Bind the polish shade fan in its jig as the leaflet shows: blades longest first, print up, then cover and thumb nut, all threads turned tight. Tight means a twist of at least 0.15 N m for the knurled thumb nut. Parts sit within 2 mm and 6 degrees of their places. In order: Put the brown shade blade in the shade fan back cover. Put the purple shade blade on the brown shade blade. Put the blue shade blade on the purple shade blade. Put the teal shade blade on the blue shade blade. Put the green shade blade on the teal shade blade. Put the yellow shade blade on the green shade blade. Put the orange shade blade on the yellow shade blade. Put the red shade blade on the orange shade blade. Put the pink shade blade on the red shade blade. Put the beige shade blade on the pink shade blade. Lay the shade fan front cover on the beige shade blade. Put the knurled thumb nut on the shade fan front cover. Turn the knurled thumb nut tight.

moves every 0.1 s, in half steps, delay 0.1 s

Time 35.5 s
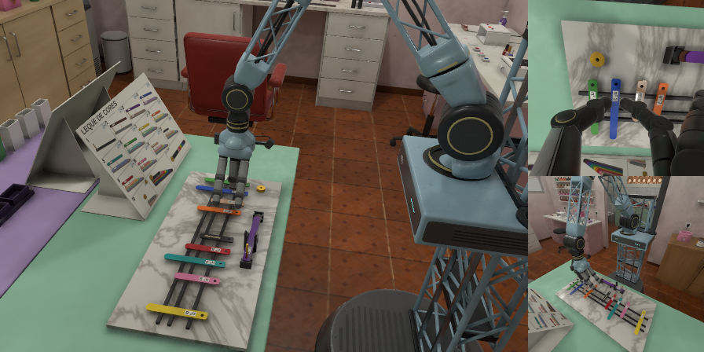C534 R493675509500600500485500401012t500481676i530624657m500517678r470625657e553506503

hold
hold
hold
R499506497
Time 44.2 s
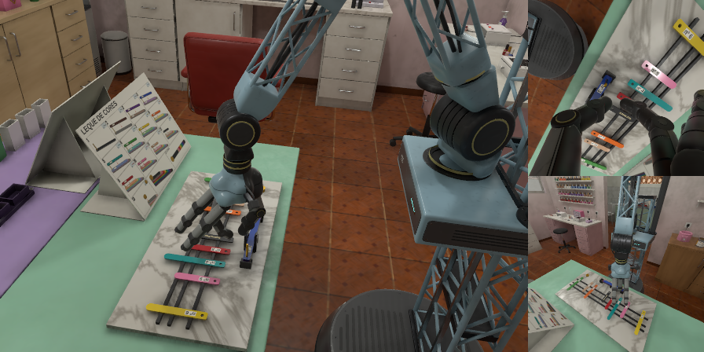C534 R495662442501600500410501456012t500481676i530624657m500517678r470624657e560498454

R464500482500424500500
R463500484500424500500e475516517
R463500484499428502500
R467500484499434502500
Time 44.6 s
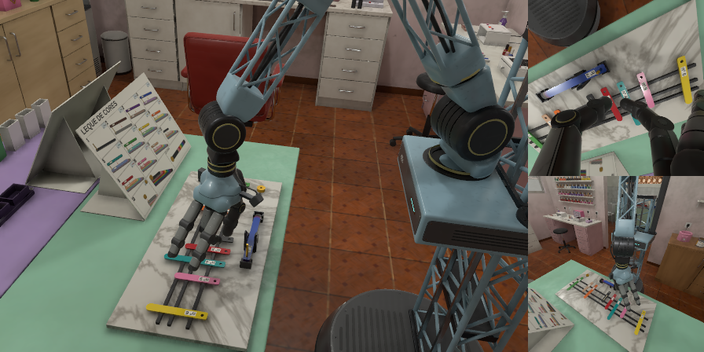C534 R487662438501600500446501416012t500481676i530624657m500517678r470624657e555501459

R474506489500446500500
R479516492500458500500
R487534494500472500500
R492546497499484502500
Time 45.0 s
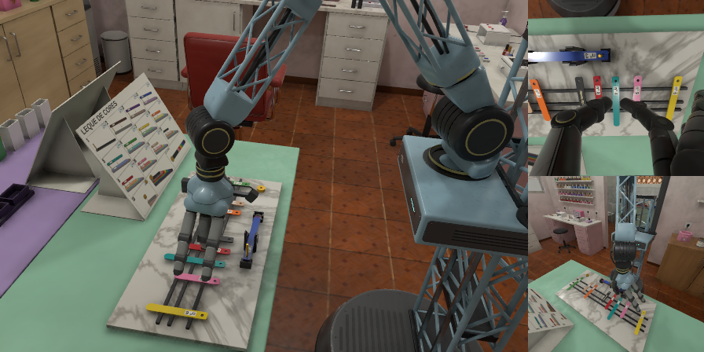C534 R482666436501600500482501402012t500481676i530624657m500517678r470624657e548505462

R498552499
R498546499
R500532500500500500500
R500516500
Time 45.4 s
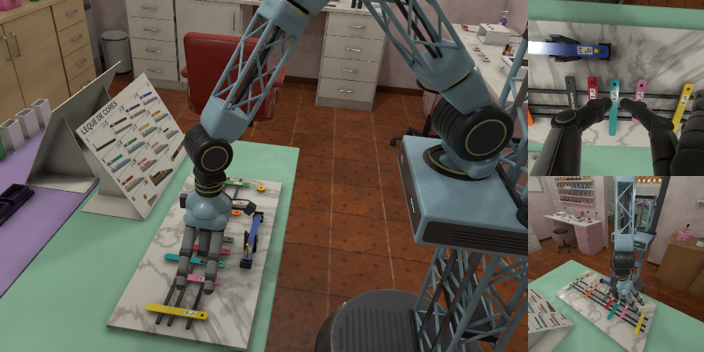C534 R481674436500600500484500401012t500481676i530624657m500517678r470624657e543510461

R502508501
hold
hold
hold
